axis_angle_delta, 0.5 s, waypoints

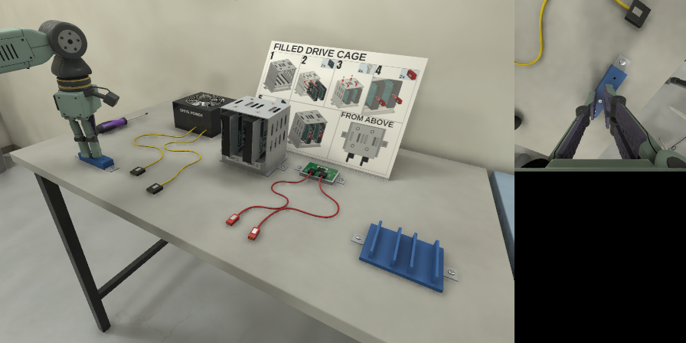R 631 282 36, 0 0 -100, -91 -42 0, 12. Base. Camera 202 -330 368, 80 32 -51, 40 -92 4

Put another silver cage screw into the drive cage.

position: 0.0 0.0 -0.1; gripper: 0.7
base: 0.0 0.0 0.0
